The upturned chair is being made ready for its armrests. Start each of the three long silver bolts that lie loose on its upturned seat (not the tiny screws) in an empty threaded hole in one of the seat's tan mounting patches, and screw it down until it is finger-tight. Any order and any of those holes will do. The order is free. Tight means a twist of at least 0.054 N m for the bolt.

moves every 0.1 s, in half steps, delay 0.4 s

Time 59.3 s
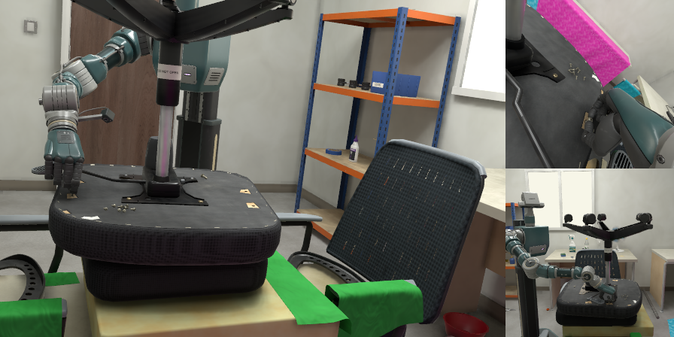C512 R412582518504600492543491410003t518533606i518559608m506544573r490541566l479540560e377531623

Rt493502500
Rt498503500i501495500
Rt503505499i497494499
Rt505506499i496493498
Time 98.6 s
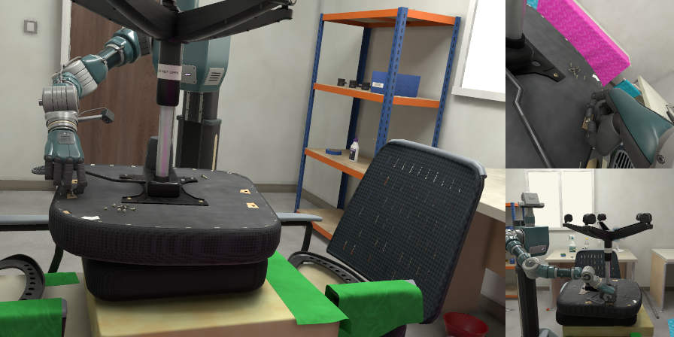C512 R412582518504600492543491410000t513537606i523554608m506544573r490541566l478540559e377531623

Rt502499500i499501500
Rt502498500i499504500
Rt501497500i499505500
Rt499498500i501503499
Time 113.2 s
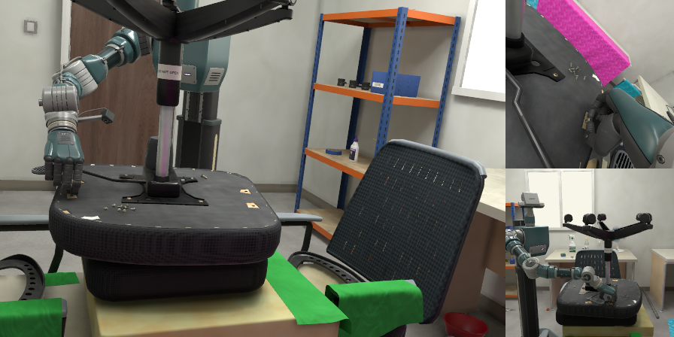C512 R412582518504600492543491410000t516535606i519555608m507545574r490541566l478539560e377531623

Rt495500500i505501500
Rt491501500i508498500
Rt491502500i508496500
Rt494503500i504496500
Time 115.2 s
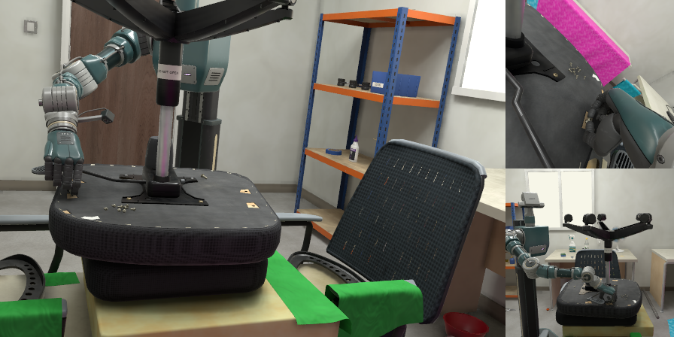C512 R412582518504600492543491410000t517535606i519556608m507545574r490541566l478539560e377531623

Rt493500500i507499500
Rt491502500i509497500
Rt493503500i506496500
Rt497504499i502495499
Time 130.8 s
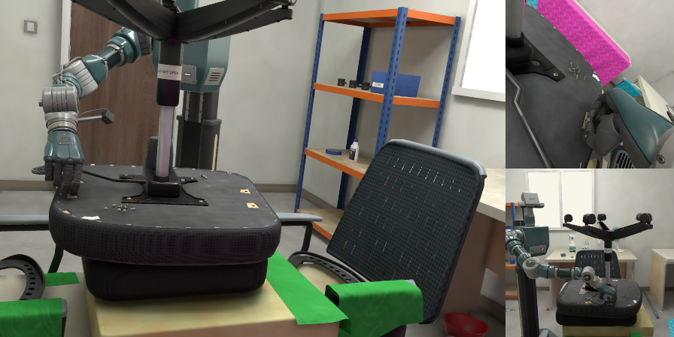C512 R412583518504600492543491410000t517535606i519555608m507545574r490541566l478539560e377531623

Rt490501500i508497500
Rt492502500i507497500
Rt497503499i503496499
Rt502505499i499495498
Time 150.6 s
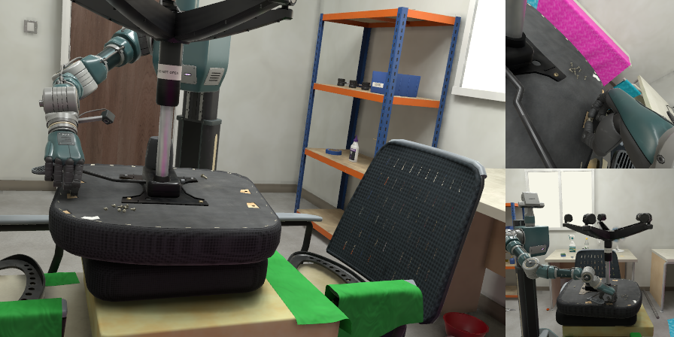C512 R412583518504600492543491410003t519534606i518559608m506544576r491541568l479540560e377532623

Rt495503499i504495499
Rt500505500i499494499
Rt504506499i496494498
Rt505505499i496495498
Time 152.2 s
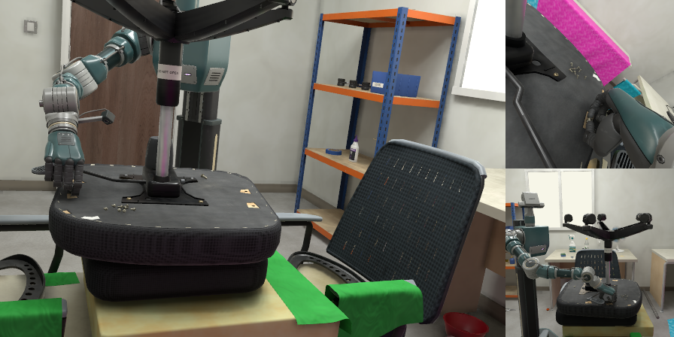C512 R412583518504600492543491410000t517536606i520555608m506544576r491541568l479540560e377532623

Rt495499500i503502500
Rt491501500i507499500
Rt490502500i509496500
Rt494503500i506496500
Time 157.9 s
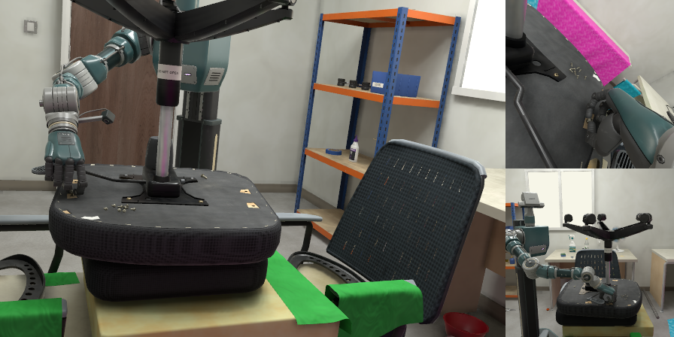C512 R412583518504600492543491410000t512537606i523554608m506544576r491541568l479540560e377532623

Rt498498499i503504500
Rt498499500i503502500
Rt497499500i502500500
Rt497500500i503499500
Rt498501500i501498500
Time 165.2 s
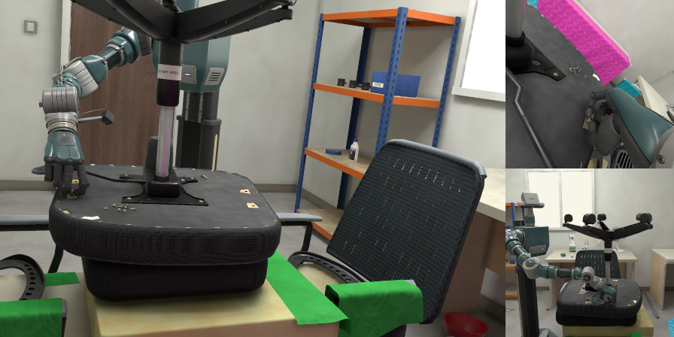C512 R412583518504600492543491410000t512537606i525553608m506544575r490541567l479540561e377532623

Rt505503498
Rt505504498
hold
Rt503499500i499502500
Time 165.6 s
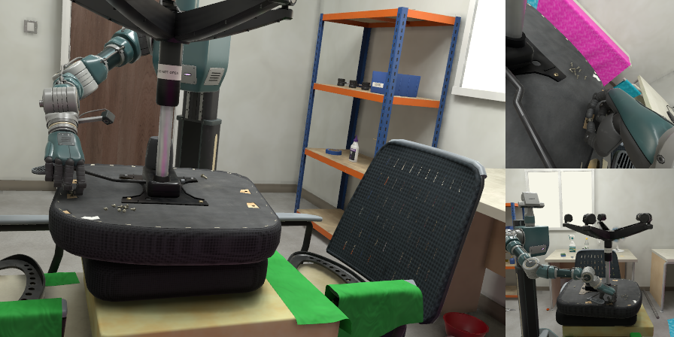C512 R412583518504600492543491410000t515535606i522554608m506544576r490541568l479540561e377532623

Rt502498499i499505500
Ri499505500
Rt498498500i502504500
Rt493500500i506501500
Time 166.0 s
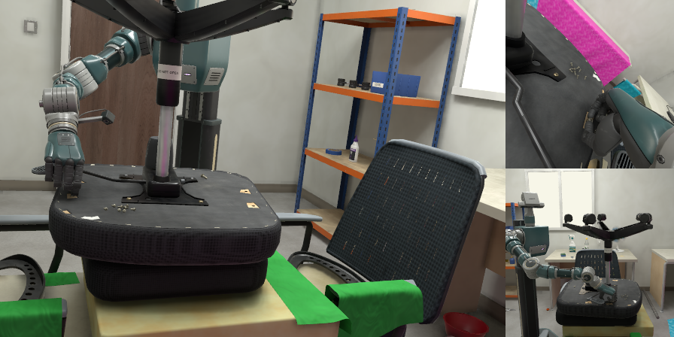C512 R412583518504600492543491410000t519535606i519555608m506544576r490541568l479540561e377532623

Rt490501501i508498500
Rt491502500i507496500
Rt496503500i503495500
Rt501505499i499494499
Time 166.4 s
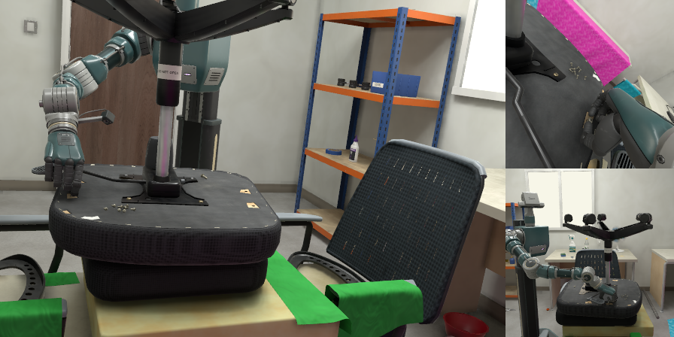C512 R412583518504600492543491410005t515533606i523560608m506544576r490541568l479540561e377532623

Rt504506499i496494498
Rt504505499i496495498
Rt504503499
Ri498498499
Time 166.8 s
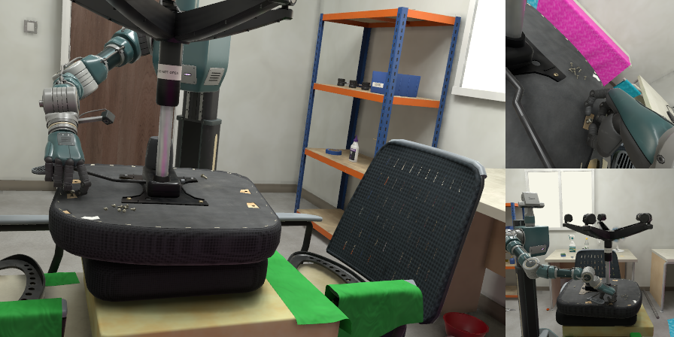C512 R412583518504600492543491410000t510536606i526554608m506544576r490541568l479540561e377532623

Rt504503499
Rt505503499i497498499
hold
Rt505503498i496498498
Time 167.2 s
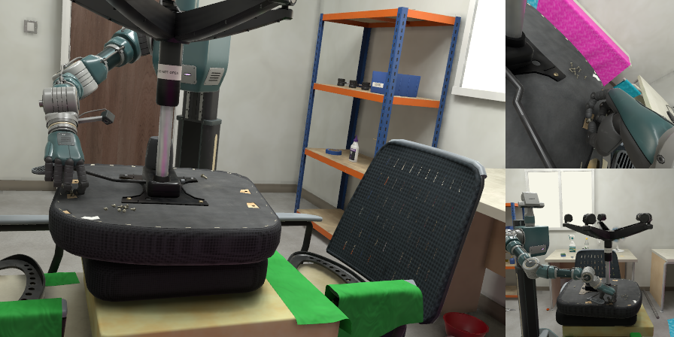C512 R412583518504600492543491410000t512537606i524553608m506544576r490541568l479540561e377532623

Rt505503498
hold
Rt503499499i499501500
Rt503499499i500504500
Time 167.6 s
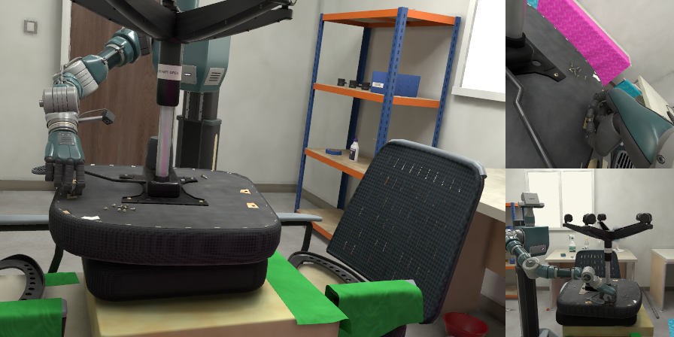C512 R412583518504600492543491410000t515535607i520555608m506544576r490541568l479540561e377532623

Rt502498499i499505500
Rt500498500i501504500
Rt495499500i504502500
Rt491501500i508499500
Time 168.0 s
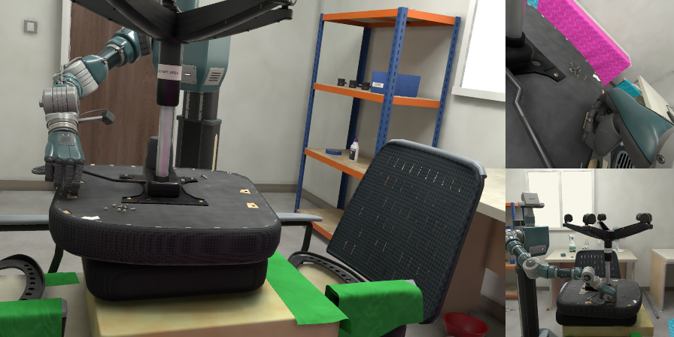C512 R412583518504600492543491410001t518534606i519556608m506544576r490541568l479540561e377532623

Rt490502500i508497500
Rt494503500i505496500
Rt499504500i500495500
Rt503506499i497494498
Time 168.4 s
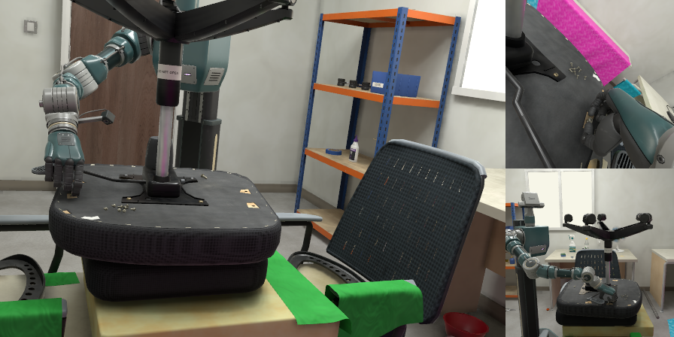C512 R412583518504600492543491410004t512533606i524560608m506544576r490541568l479540561e377532623

Rt504506499i496493498
Rt504504499i497496499
Rt504503499
hold
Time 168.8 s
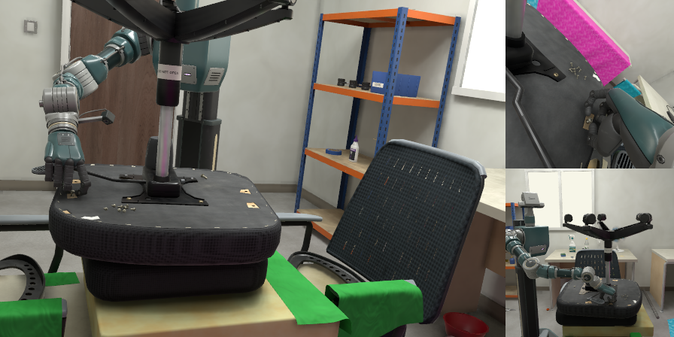C512 R412583518504600492543491410000t510537606i525553607m506544576r490541568l479540561e377532623

Rt505502498i498498498
Ri497498498
Rt505503498
Rt504503498i497498498
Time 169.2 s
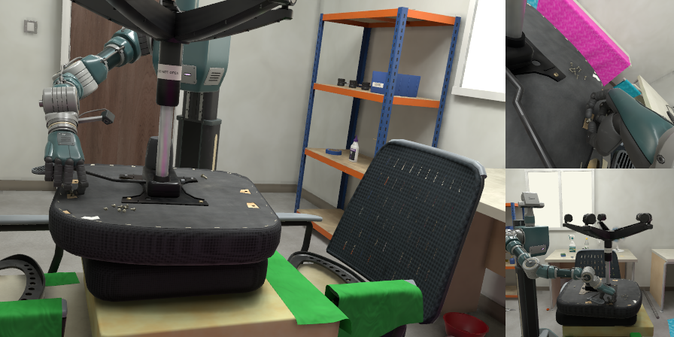C512 R412583518504600492543491410000t511537606i524553608m506544576r490541568l479540561e377532623

Rt505503498
hold
Rt502499500i500502500
Rt501498500i500505500
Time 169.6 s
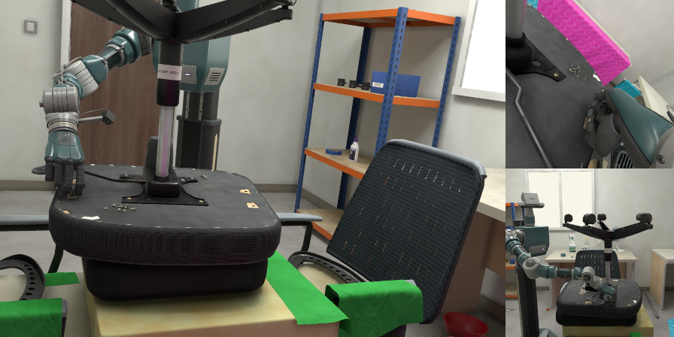C512 R412583518504600492543491410000t515535606i521554608m506544576r490541568l479540561e377532623

Rt500498500i501505500
Rt497499499i503503500
Rt494500500i506500500
Rt492501500i507497500
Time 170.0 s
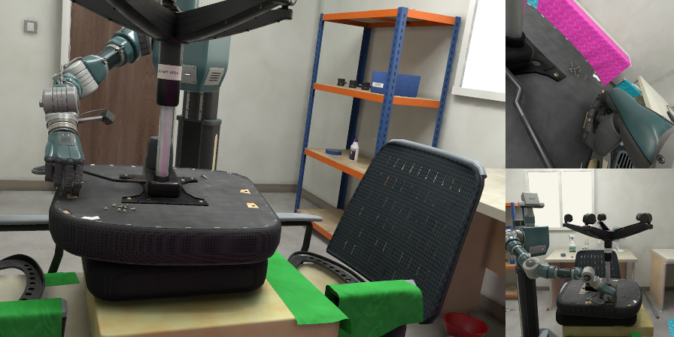C512 R412583518504600492543491410002t517534606i520557608m506544576r490541568l479540561e377532623

Rt493502500
Rt497503500i501496500
Rt502505499i498495499
Rt505506499i496493498
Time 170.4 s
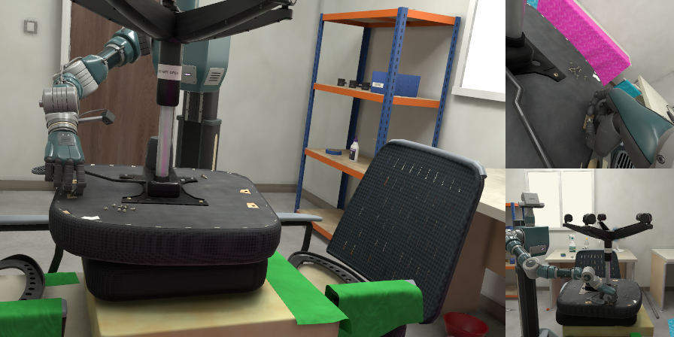C512 R412583518504600492543491410003t512533606i526559608m506544576r490541568l479540561e377532623

hold
hold
Rt503503499i498498499
hold
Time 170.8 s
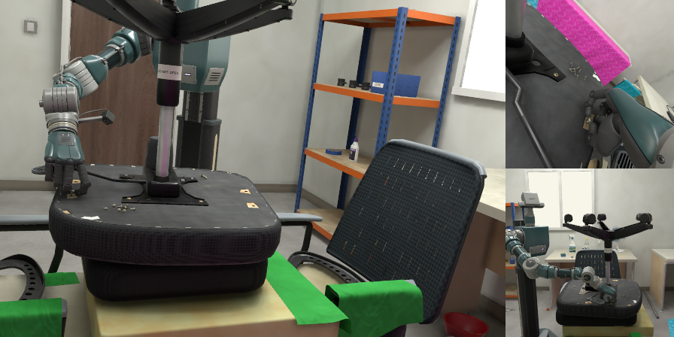C512 R412583518504600492543491410000t511537606i525553607m506544576r490541568l479540561e377532623

Ri498498499
Rt503503499
hold
Ri498498498
Rt503503498
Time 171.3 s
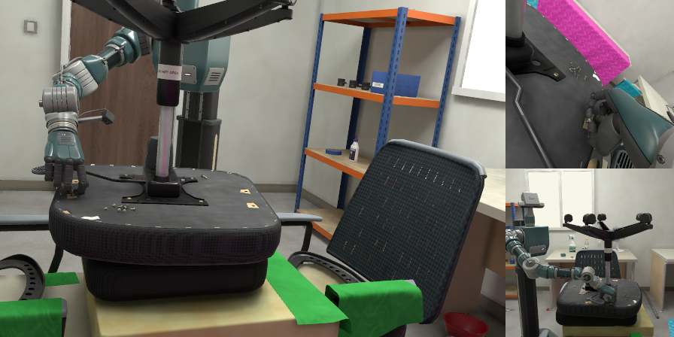C512 R412583518504600492543491410000t511537606i524553608m506544576r490541568l479540561e377532623

Rt500499499i500501500
Rt499498499i502504500
Rt498498499i503505500
Rt498499500i503503500
Rt498500500
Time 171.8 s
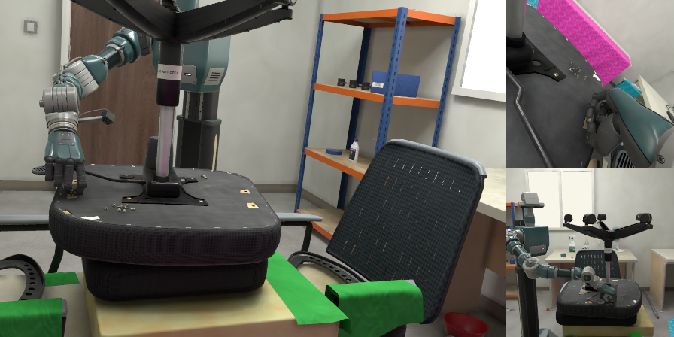C512 R412583518504600492543491410000t512536606i523554608m506544576r490541568l479540561e377532623

Rt497500500i502499500
Rt498501500
Ri500498500
Rt502503500i498496499
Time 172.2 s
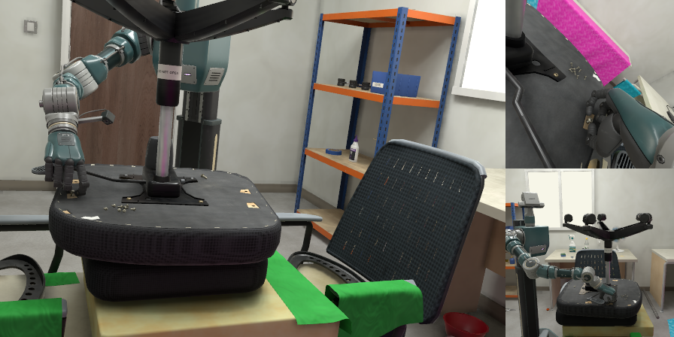C512 R412583518504600492543491410002t510534606i527558608m506544576r490541568l479540561e377532623

Rt504505499i496494499
Rt505506499i497494499
Rt504504499i498496499
hold
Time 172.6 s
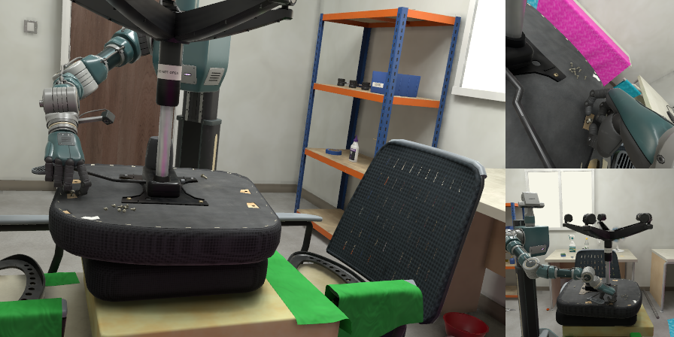C512 R412583518504600492543491410000t508535606i527556608m506544576r490541568l479540561e377532623

hold
Rt503503499
hold
Ri498498499
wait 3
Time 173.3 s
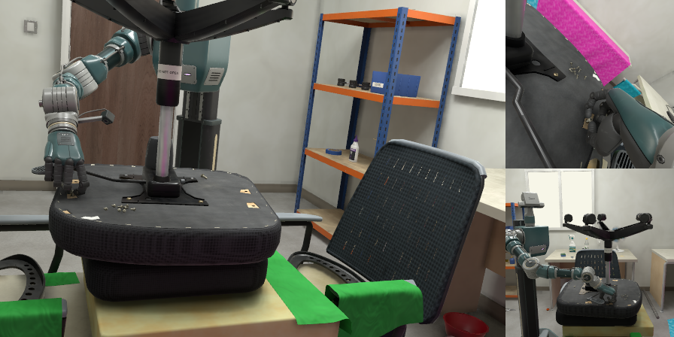C512 R412583518504600492543491410000t512537606i525552608m506544576r490541568l479540561e377532623

Rt501502499i500499499
Rt499499499i502502499
Rt497498500i503504500
Rt499498499i502505500
Rt502498500i498505501
Rt506498500i494504500
Rt508498500i493502500
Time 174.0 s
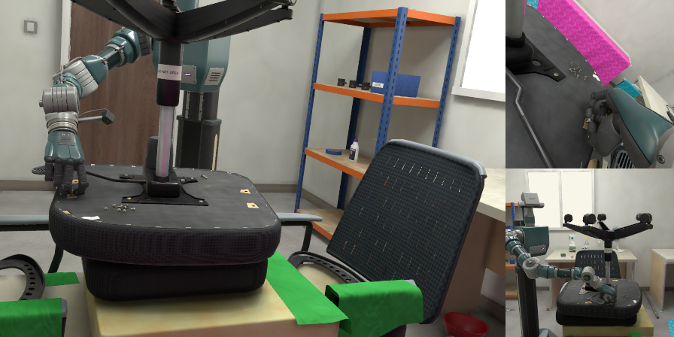C512 R412583518504600492543491410000t511536606i525554607m506544576r490541568l479540561e377532623

Rt499500500i501500500
Rt500499500i499501500m500500499r500500499
Rt502498501i498502500m500500498r500499499l500499499
hold
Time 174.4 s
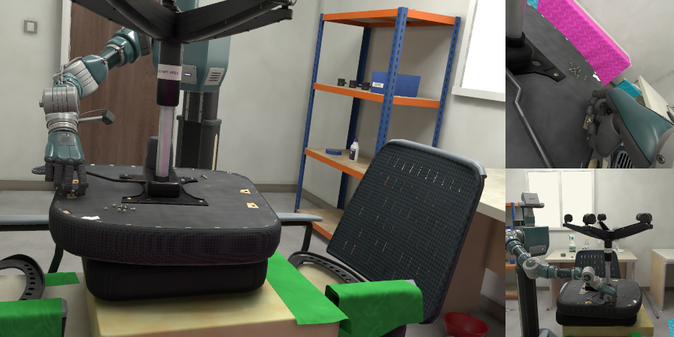C512 R412583518504600492543491410004t514533606i522560608m506544576r490541568l479540561e377532623

Rt503504501i498495500
Ri499495500
Rt500505500i500495500
Rt499498499i500495499
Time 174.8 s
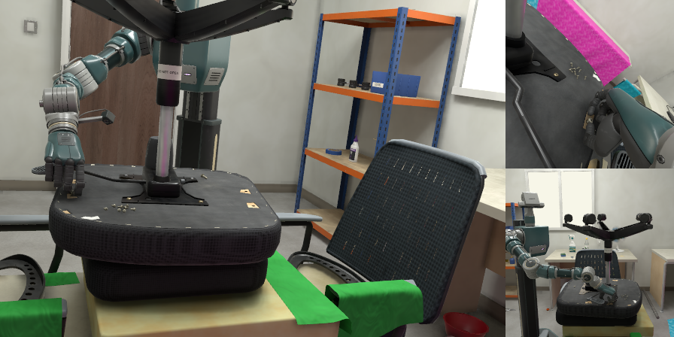C512 R412583518504600492543491410007t517531606i519562608m506544575r490540567l478540560e377532623

Rt500498499i500499500
Rt500502498i500497498m500500499r500500499l501500499
Rt501507497i501494496m500500497r500500497l501500497
Rt501508496i502493495
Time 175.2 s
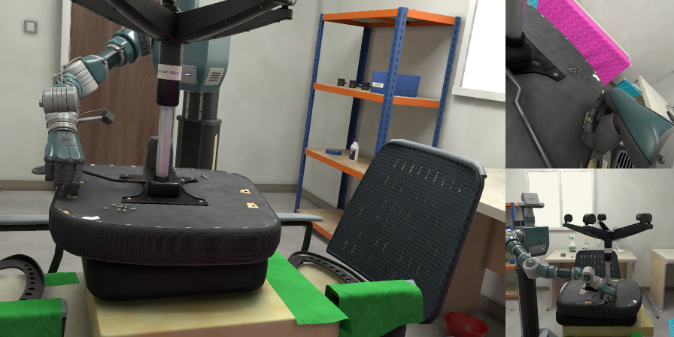C512 R412583518504600492543491410001t518534607i519557608m506544574r490540567l478539560e377532623

Rt501508496i502492496m500500497r500500497l501500497
Ri501493497m500500497r500500497l501500498
Rm500500497r500500497l500500498
Rt500504498i500496498m500500497r500500497l500500498
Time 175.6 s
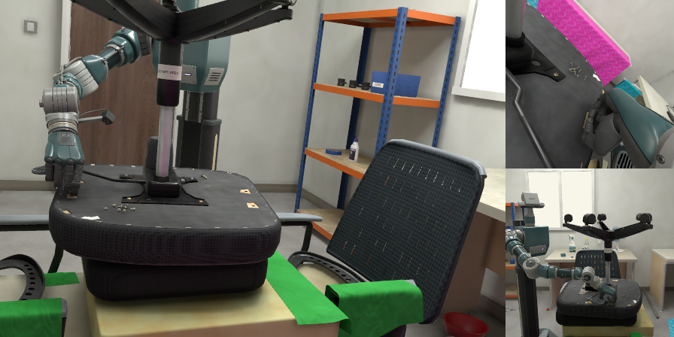C512 R412583518504600492543491410000t518535606i519555607m506544572r490540564l479539558e377532623

Rt500503499m500500497r500500497l500500498
Rm500500497l500501498
Rm500500497r500501498l500501498
Ri500497498
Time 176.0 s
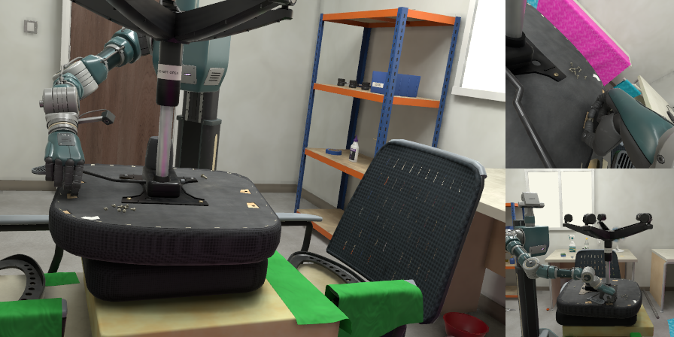C512 R412583518504600492543491410000t518535606i519555608m506544569r490540561l479540555e377532623

hold
Rm500501499r499501499l500501499
hold
hold
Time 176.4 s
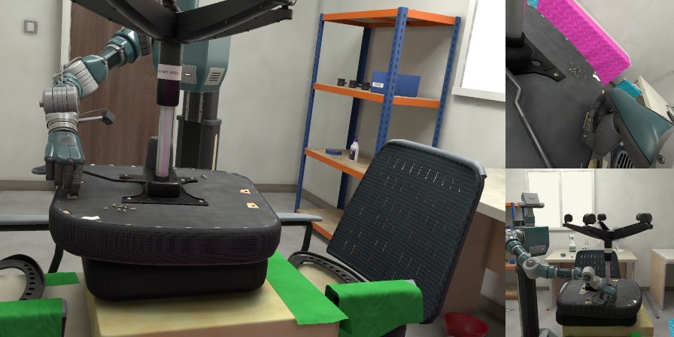C512 R412583518504600492543491410000t518535606i519555608m506544564r490541558l478541552e377532623

Rr500502499
R498498504
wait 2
R501500503t500505497i501494497
Rt500506497i501493497m500500499
R501498503500504500500i501493496
R501498503500508500500i501494497r500500499l500500499
R501498503500510500500t500504498i501495497
R501498503500508500500t500505497i501494497
R501498503500508500500t501503498i501496498
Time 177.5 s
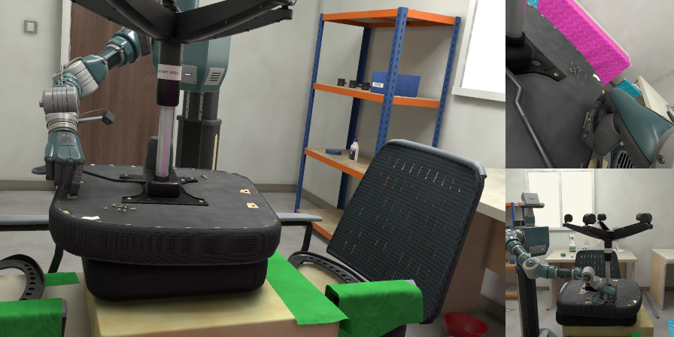C512 R412583518504600492543491410000t518535606i519555608m506545563r490543557l478542552e377532623

R501498503500510500500t501504498i501495498e496494498
R501498503500510500500t501505498i501494497
R499498502499510502500t500506497
R501498503500510500500t500507497i501493496
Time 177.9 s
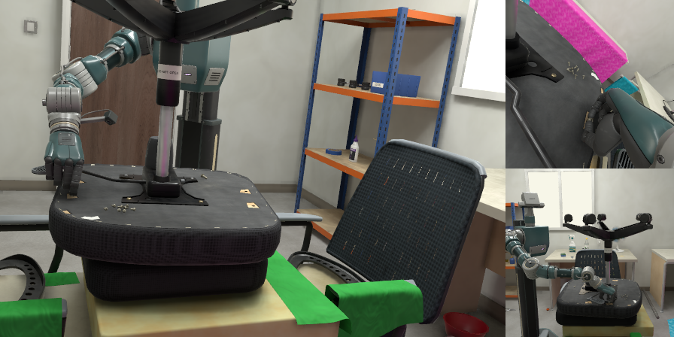C512 R412583518503600492537491408000t518535606i519555608m506545563r490543556l478542551e377532623

R501498503500510500500t501508496i502492495
R499498502500510500500
R499498502500510500500t501509496i502491495
R498498504500510500500
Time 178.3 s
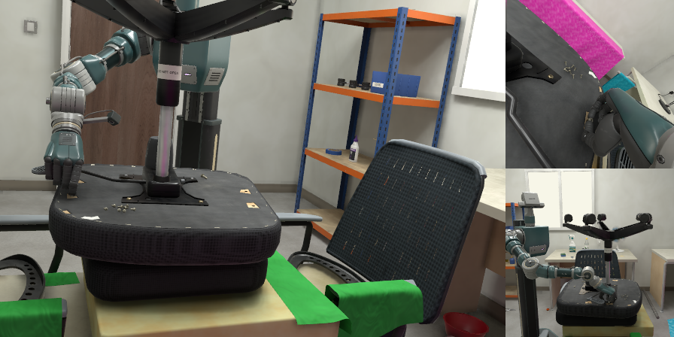C512 R412583518502600492531491405000t518535606i519555608m506545563r490543556l478542551e376532623

R501498503500510500500
R501498503498508499500
R501498503498508499500
R499498502500510500500
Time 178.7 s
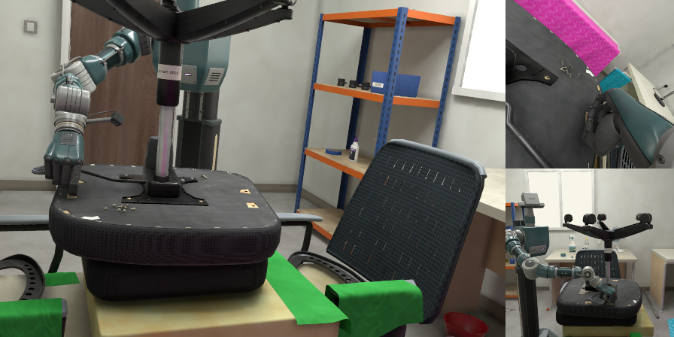C512 R412583518502600492524492403000t518536605i521554607m506545563r490543556l478542551e376532623

R499498502500510500500
hold
hold
hold
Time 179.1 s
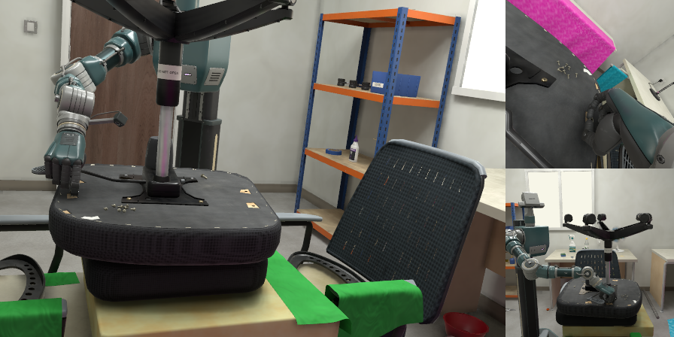C512 R412583518501600491517491402000t518537605i522553607m506545563r490543556l478542551e376533624

Rt500504498i499495497
Rt500501500i500499500
Rt500499500i500501500
Rt500498500i500501500
Rt500498500i500502499
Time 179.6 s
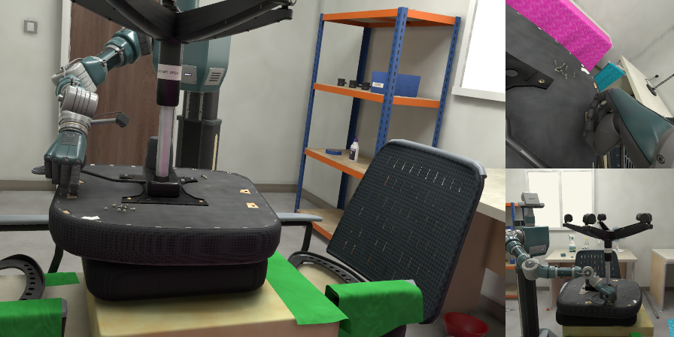C512 R412583518501600491514491401000t518537605i522553607m506545563r490543556l478542551e376533624

Rt500497500i500503499m500500501r500500501
Rt500493500i500509499m500499505r500498503l500499501
Rt500494500i498510500m500500506r500498506l501498505
Rt500498500i498506500m500500506r500499504l501499504
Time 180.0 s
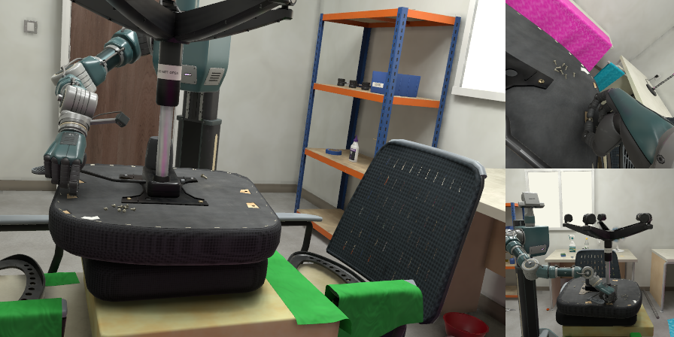C512 R411583518501600491514491401001t518535606i521556608m506545563r490543556l478542551e376533624

Ri497501501m500500506r500500503l501499506
Rm500499505r500500502
Rr500500502l500499504
Rr500500502l500500502
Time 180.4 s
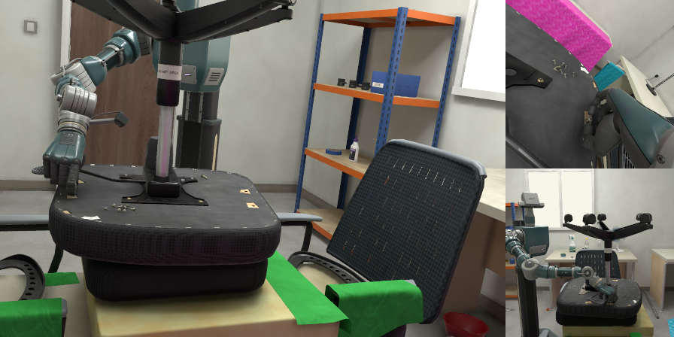C512 R411583518501600491514491401012t518528606i520565607m506544568r490541560l478540554e376533624

Rm500500501r500500502
Rr500500502
Rr500500502
hold
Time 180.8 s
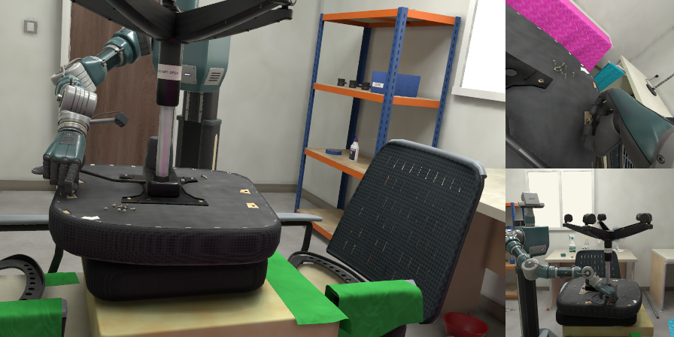C512 R411583518501600491514491401010t518530606i518565608m506543574r490541565l478539559e376533624

R504500502
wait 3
Rt499504501i500495500
hold
Rt500504500i501494499
Ri501494500
Rt500502500
Rt500502500i500495500
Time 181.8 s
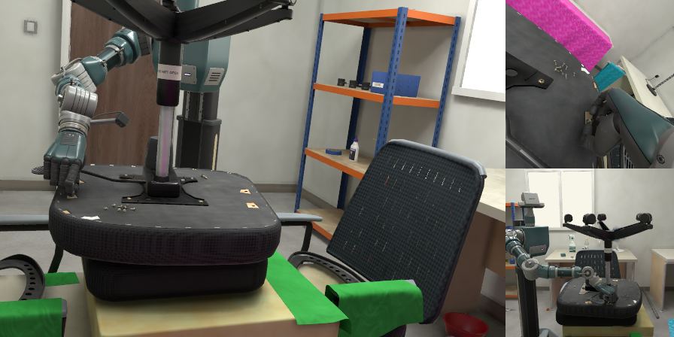C512 R412583518501600491514491401007t518531606i518562608m506543574r490541566l478539559e376533624

Rt500499500i500499499
Rt500501498i500497497m500500499
Rt500504497i501494496m500500497r500500497l500500497
Rt501507496i502492496l501500497
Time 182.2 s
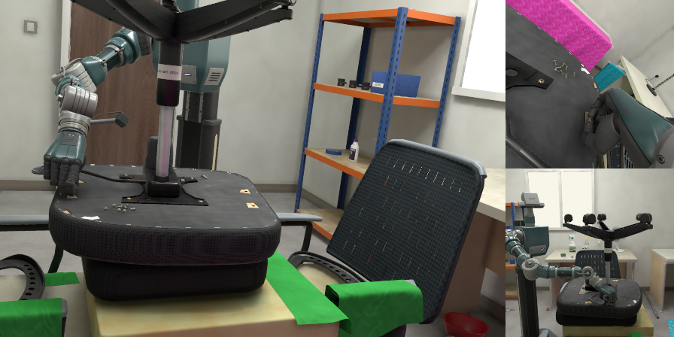C512 R412583518501600491514491401000t517534606i519556608m507543574r490541566l478539559e376533624

Rm500500497r500500497
Rt501507497i501493496m500500497r500500497l501501498
Rm500500497l501501498
Rt501508497i501492496m500500497r500500497l500500498
Rm500500497r500500497l500500498
Rm500500497l500500498
